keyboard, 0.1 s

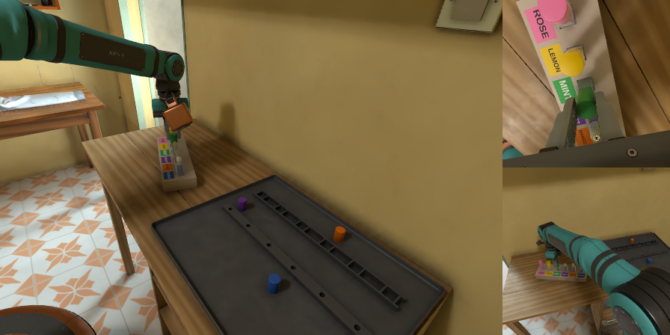R -244 407 874, 0 100 0, 96 0 28, 23. Camera 1278, 2 51 86, 100 -5 0

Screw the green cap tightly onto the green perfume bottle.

> e6 x5
